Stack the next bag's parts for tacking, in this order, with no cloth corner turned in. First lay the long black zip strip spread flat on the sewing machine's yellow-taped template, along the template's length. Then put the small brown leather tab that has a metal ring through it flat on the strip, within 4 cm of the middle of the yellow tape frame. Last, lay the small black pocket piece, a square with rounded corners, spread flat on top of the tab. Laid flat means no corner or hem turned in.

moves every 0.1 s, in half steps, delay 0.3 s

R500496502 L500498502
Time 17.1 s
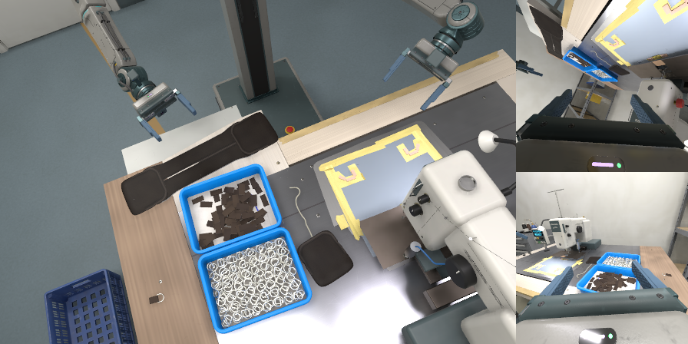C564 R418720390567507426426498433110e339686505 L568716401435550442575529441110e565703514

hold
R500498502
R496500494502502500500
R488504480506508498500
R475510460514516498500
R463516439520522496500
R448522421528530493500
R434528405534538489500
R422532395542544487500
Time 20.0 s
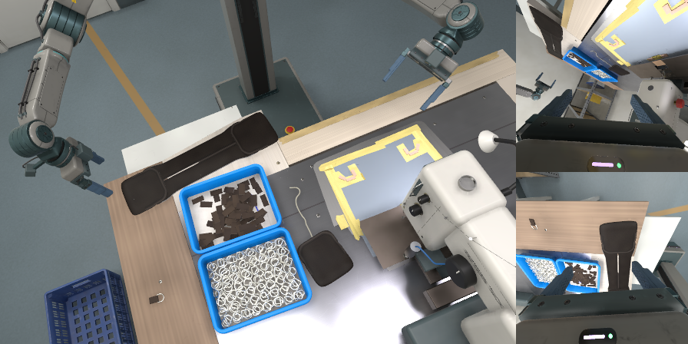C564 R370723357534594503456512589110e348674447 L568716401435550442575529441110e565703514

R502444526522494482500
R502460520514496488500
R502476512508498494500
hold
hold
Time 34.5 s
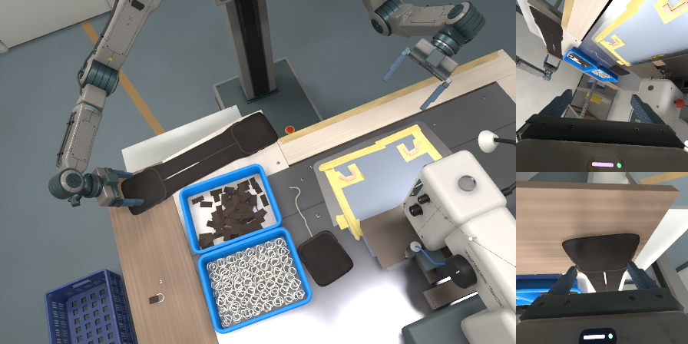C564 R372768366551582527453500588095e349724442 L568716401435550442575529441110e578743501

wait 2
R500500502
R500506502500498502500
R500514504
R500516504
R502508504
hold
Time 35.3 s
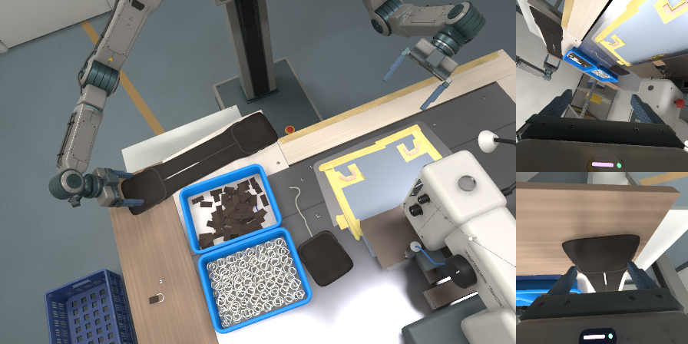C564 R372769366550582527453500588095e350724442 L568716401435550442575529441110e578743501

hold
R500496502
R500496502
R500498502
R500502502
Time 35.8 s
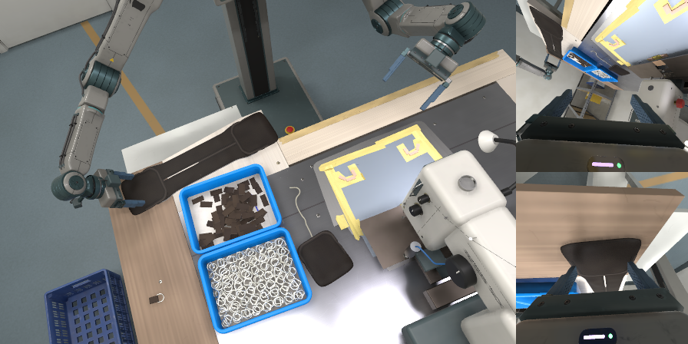C564 R372771366550582528452500588095e350725442 L568716401435550442575529441110e578743501

hold
R502502502
hold
R502500504
hold
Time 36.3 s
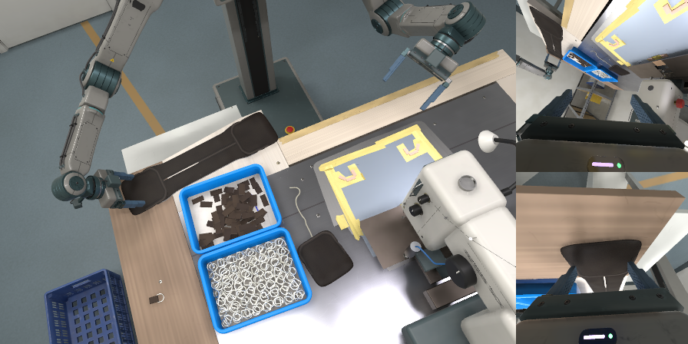C564 R372771366550582528452500588095e351725442 L568716401435550442575529441110e578743501

hold
R500498502
hold
hold
hold
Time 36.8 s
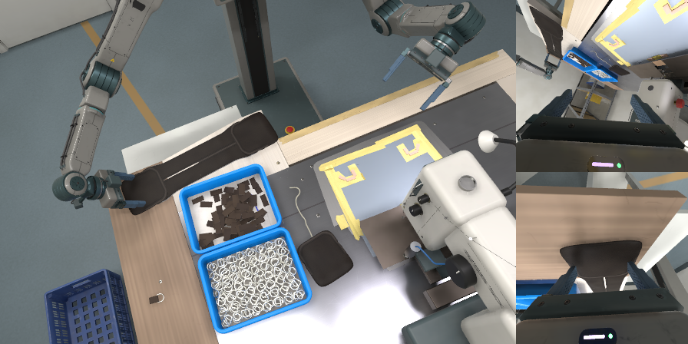C564 R372772366550582528452500588095e351725442 L568716401435550442575529441110e578743501

hold
R502498504
R502500504
R500502502
R500502502
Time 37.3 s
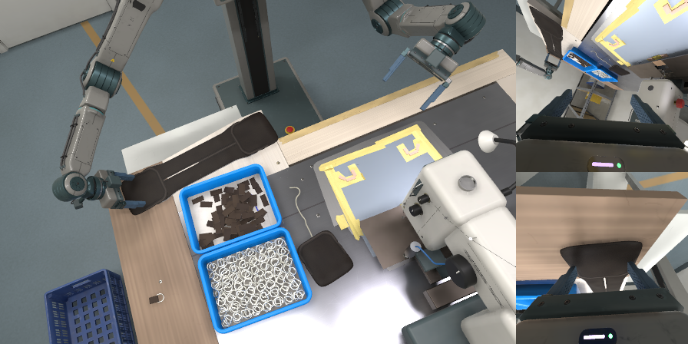C564 R372772366550582528452500588095e351725442 L568716401435550442575529441110e578743501

hold
R502500502
hold
hold
R500498504
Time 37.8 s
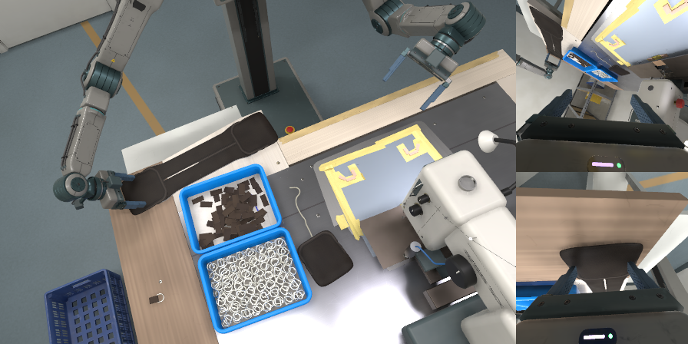C564 R372773366550582528452500588095e351725442 L568716401435550442575529441110e578743501

hold
hold
hold
hold
R502498502
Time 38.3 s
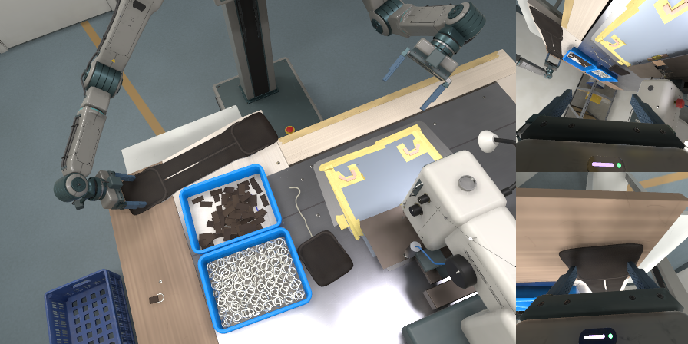C564 R372773366550582528452500588095e351726442 L568716401435550442575529441110e578743501

R502500502
R502502502
R500502502
R500502502
hold
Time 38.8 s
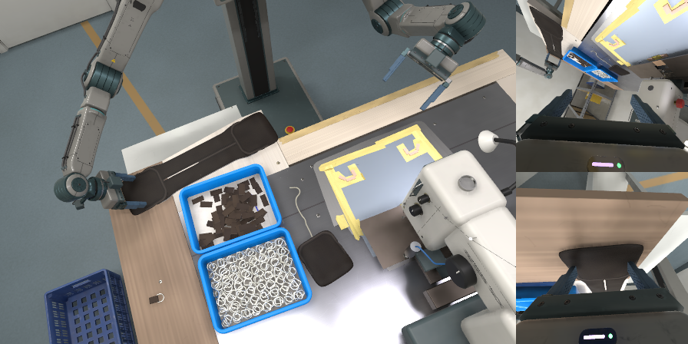C564 R372774366550582528452500588095e351726442 L568716401435550442575529441110e578743501

R500502502
hold
hold
hold
hold
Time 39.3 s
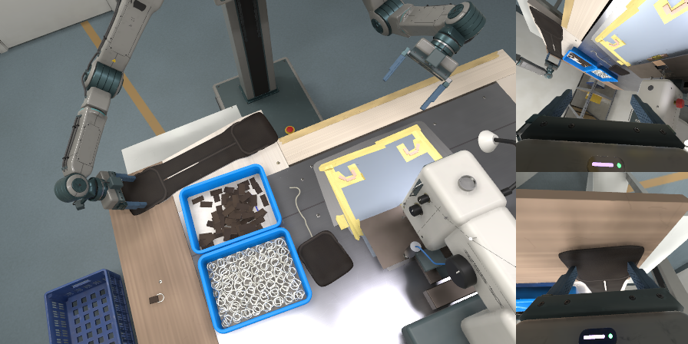C564 R372774366550582527452500588095e352726441 L568716401435550442575529441110e578743501

R500504502
hold
hold
R500506502
hold
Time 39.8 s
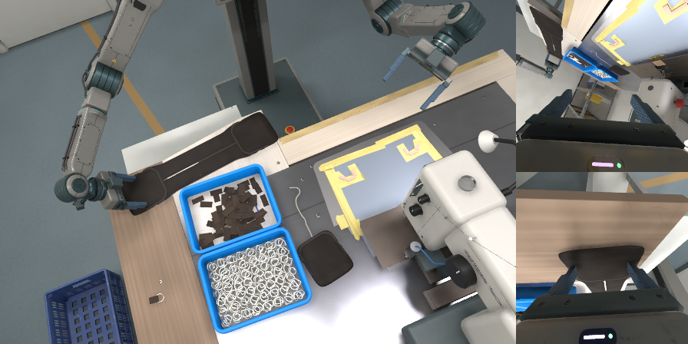C564 R372774366550582527452500588095e352726441 L568716401435550442575529441110e578743501

hold
R500506502500500500490
R500506502500500500490
R500506502500500500490
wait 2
R500506504500500502490
R500506504498500502490
R500508504498500502490
R500506504500500500490
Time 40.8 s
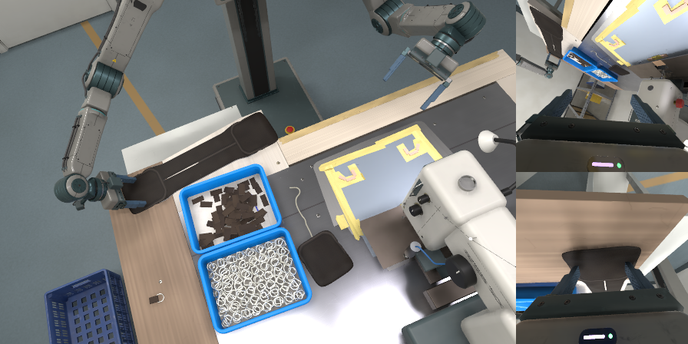C564 R372774366551582527452500588085e352726441 L568716401435550442575529441110e578743501

R500506502500500500490
R500506502500500500490
hold
R500508504500500500490
R500508504500500500490
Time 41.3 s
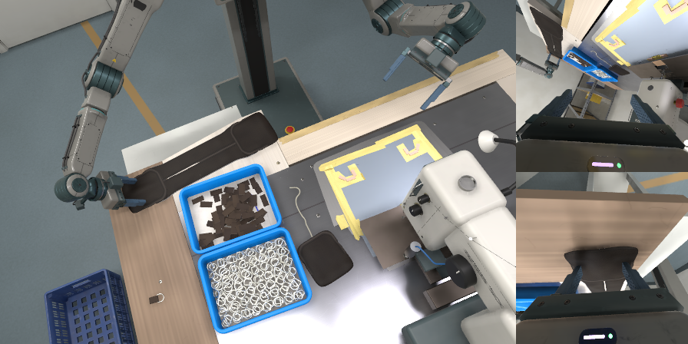C564 R372774366550582527452500588075e352726441 L568716401435550442575529441110e578743501

R500506504500500500490
hold
hold
hold
R500508502500500502490
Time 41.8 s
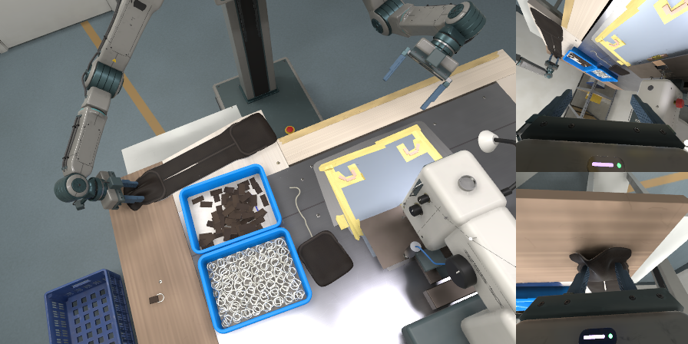C564 R372774366550582527452501588047e352726441 L568716401435550442575529441110e578743501

R500508502500500502490
R500506504500500502490
R500506504500500500490
R500506504500500500490
R500508504500500500490
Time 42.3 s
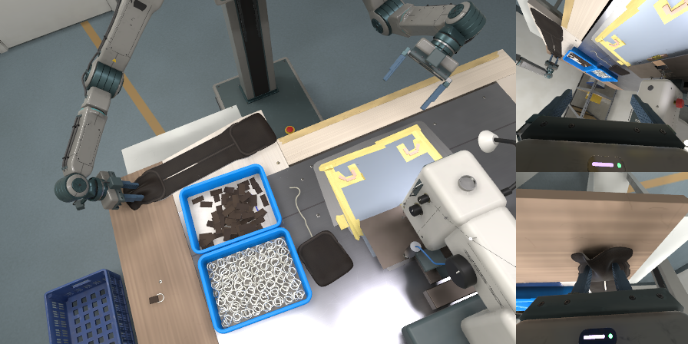C564 R372774366550582527452501588030e352726441 L568716401435550442575529441110e578743501

R500508504502500502490
R500508504502502502490
R500506502500502500494
R500508502500500500494
R500508502500500500495
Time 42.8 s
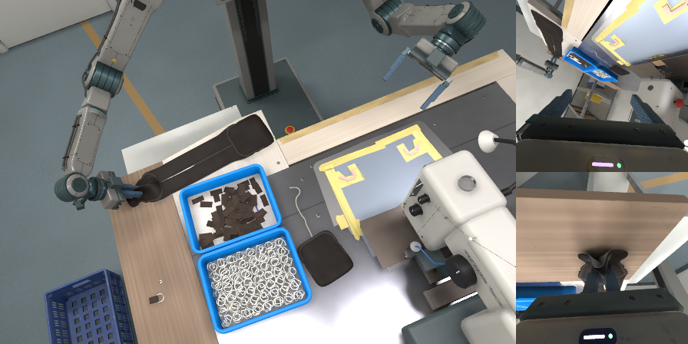C564 R372774366550582527452501588012e352726442 L568716402435550442575529441110e578743501

R500508502500500502495
hold
hold
R502494502 L506506498502498496500
R502480504500502500500 L514518494502494492490
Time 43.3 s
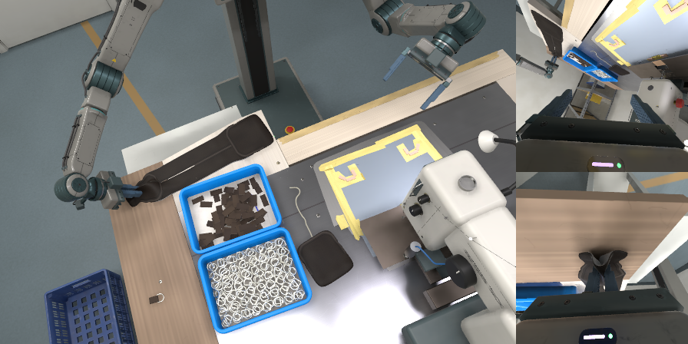C564 R372774366550582527452500588008e352726441 L568716402435550442575529441110e578743501

R506464506 L528536487506488484500
R508450508500504500500 L544554485510482476481
R514436512500506498500 L560572485515476468500
R520424514502508498500 L574584487519472462491
R528408517502508496500 L580586490521470458500
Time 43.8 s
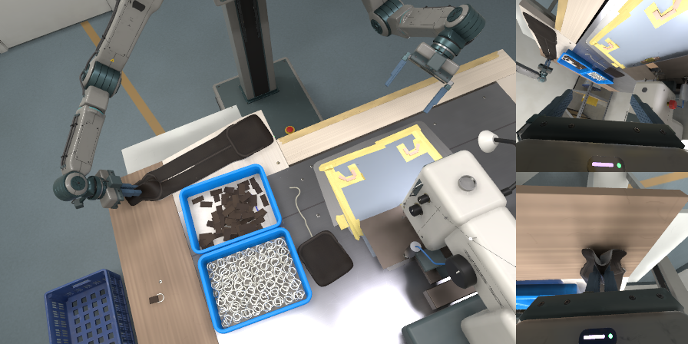C564 R372771366550582527453500588007e350725442 L571720400441554441579526445098e577743501

R534394519502508494500 L580582496521472458494
R540382523502510492500 L572570503519476462500
R547374527504510492500 L560554509515480470500
R553368531504512492500 L538532507512488480500
R559368535504512490500 L520516506
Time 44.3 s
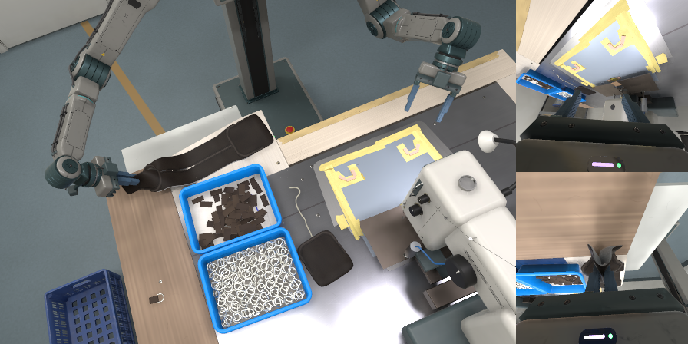C564 R377754369553581525458500591007e343720445 L585737397470575441593509463076e574745500

R563372537504512488500 L508504502502498496500
R567376539504510488500
R573378541504510488500
R577380545504510488500
R581384546504510488500 L500498504
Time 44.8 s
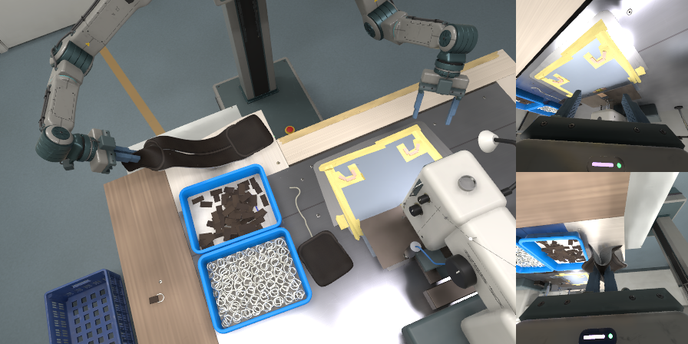C564 R389729375560577522465500594007e334708448 L592743397482581444595500470076e572745499

R583386548504510488500
R587392550504510488500
R591394550504512488500
R595398550504510488500
R597402546502510488500
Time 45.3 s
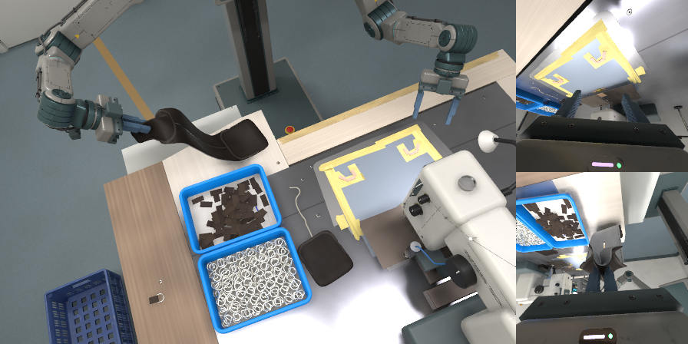C564 R405705383566572519472500596007e330699448 L592743398483581444595500470076e572746500

R601408538502510488500
R605414528502510488500
R610420516502508488500
R616426508502508488500
R622434496502508488500
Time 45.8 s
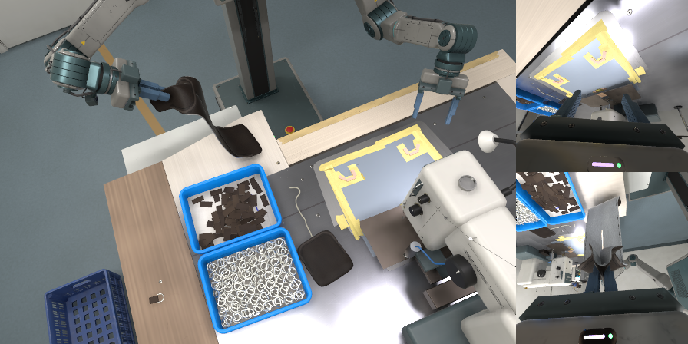C564 R424686392573567516479500598007e336702441 L592743398483581444595500470076e572746500

R626440488502508486500
R630446480502508486500
R631450471502508486500
R633454467502508488500
R633456465502506488500
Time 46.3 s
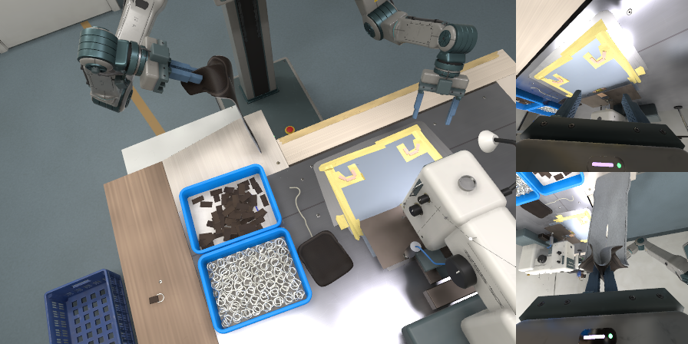C564 R448672391579560512484500599007e368715420 L592743397483581444595500470076e572746500

R633462465502504490500
R633466467500502492500
R633474469500500494500
R635480471500498496500
R635486471500496498500
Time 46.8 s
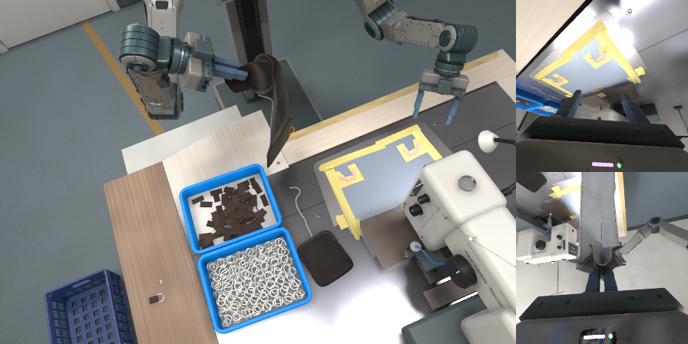C564 R476664384584553510488500599007e407717410 L592743398483581444595500470076e572746500

R636492473498492500500
R634500475498488504500
R632506479498486506500
R626510482498484508500
R620510484496484508500
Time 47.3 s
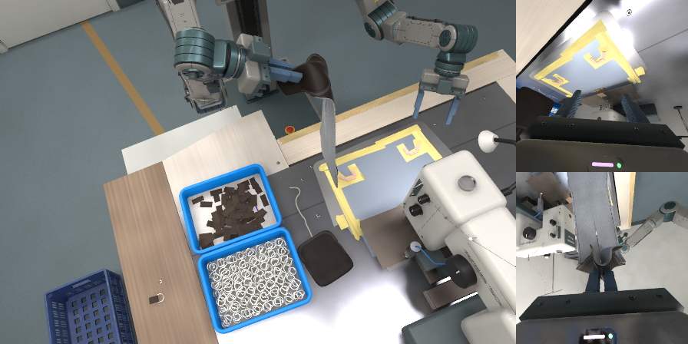C564 R504660377584552514484499599007e439711410 L592743398483581444595500470076e572746500

R606510484496486506500
R592508486496488506500
R578508487498490504500
R568508489498492504500
R544506491498494502500
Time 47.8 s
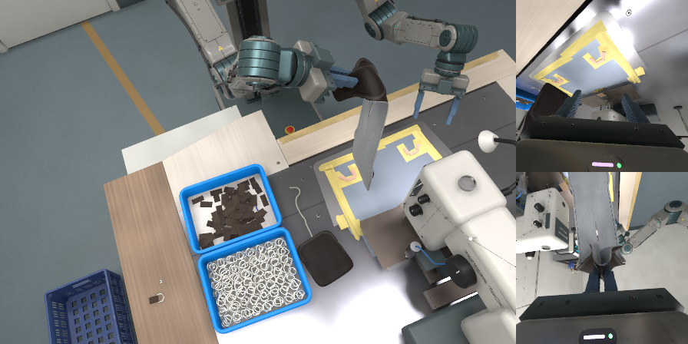C564 R530662373579557523473499596007e459700414 L592743398482581444595500470076e572746500

hold
hold
hold
hold
hold
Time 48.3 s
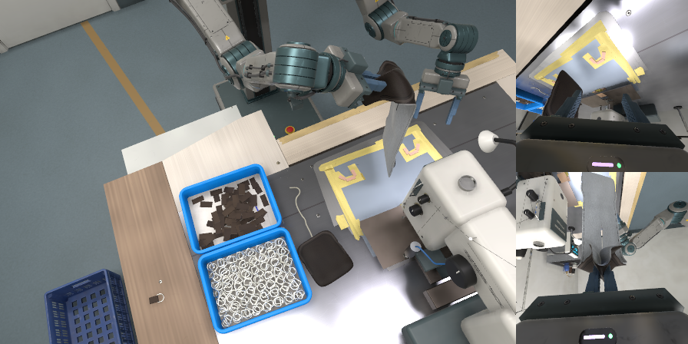C564 R542664371576559526468499595007e467692416 L592743398482581444595500470076e572746500

hold
hold
R494498498 L496494500
hold
hold
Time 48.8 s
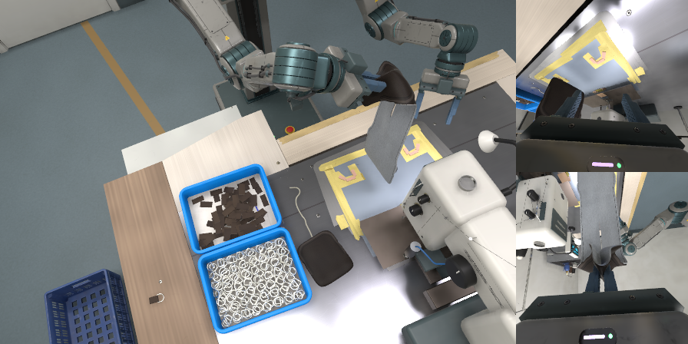C564 R541664371577559526468500595007e467692416 L592743398482581444595500470076e572746500

hold
R496496502 L498496502
hold
hold
hold
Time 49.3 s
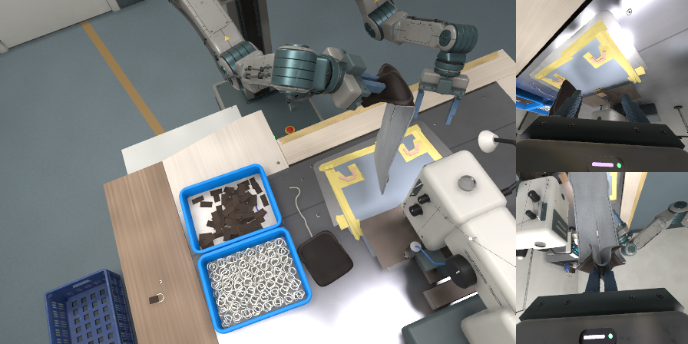C564 R541664370577559526468500595007e466692415 L592742398482581444595500470076e572746499

hold
hold
hold
hold
hold
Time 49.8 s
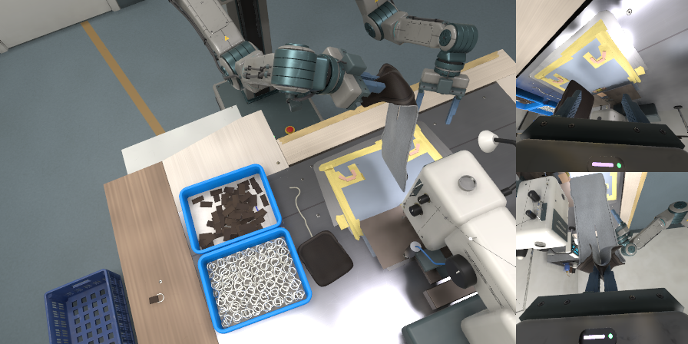C564 R541664370577559526468500595007e466692415 L592742398482581444595500470076e572746500

hold
hold
hold
hold
hold
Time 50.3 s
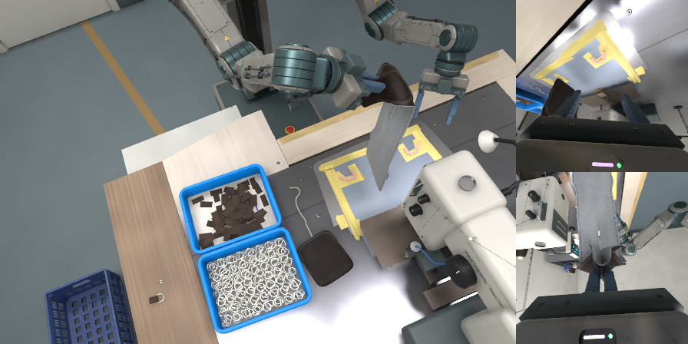C564 R541664370577559526468500595007e466692415 L592742398482581444595500470076e572746500

hold
hold
hold
hold
hold
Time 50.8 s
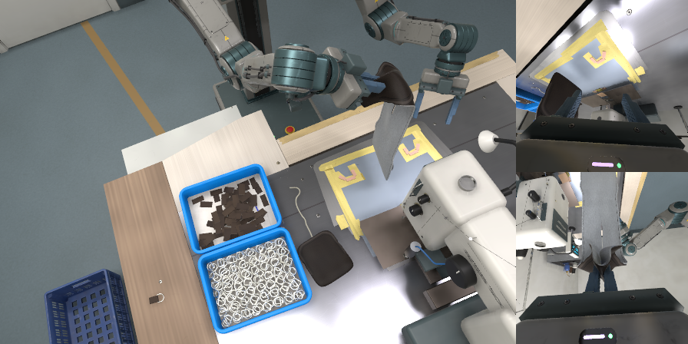C564 R541664370577559526468500595007e466692415 L592742398482581444595500470076e572746500

hold
hold
hold
hold
hold
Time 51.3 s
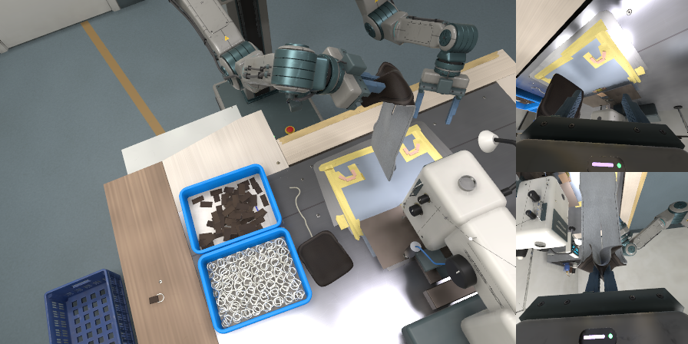C564 R541664370577559526468500595007e466692415 L592742398482581444595500470076e572746500

hold
hold
hold
hold
hold
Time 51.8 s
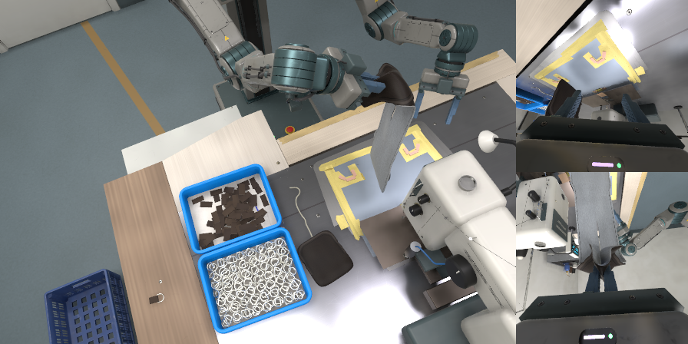C564 R541664370577559526468500595007e466692415 L592742398482581444595500470076e572746500

hold
hold
hold
hold
hold
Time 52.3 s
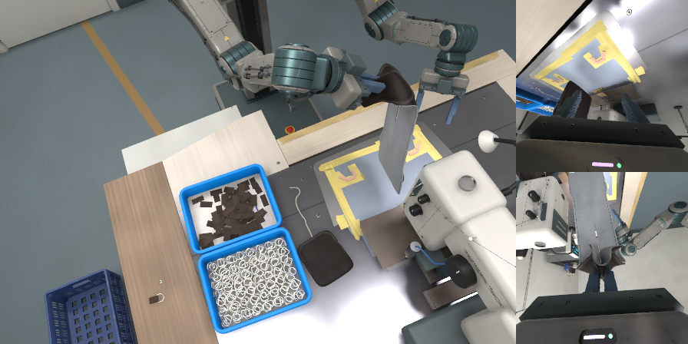C564 R541664370577559526468500595007e466692415 L592742398482581444595500470076e572746500

hold
hold
hold
hold
hold
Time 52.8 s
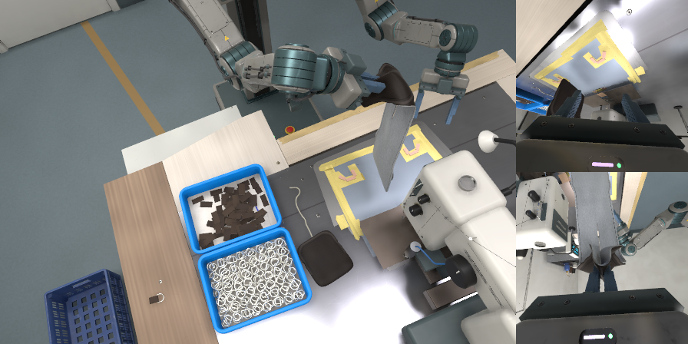C564 R541664370577559526468500595007e466692415 L592742398482581444595500470076e572746500

hold
hold
hold
hold
hold
